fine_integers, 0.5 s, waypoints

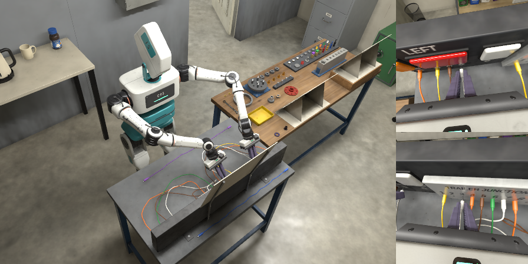R 654 88 58, 50 16 -85, 0 -98 -19, 10. L 674 325 57, 51 0 -86, 0 -100 0, 10. Base. Camera 1400 -822 1716, -50 45 -74, 63 77 4
65423,8786,5837,-28512,820,-7708,1032,67393,32513,5718,30285,33,8216,1024,0,0,0

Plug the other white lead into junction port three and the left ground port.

66750,8935,5424,-28513,824,-7698,0,68819,32333,5701,30286,35,8211,0,11,1,-1
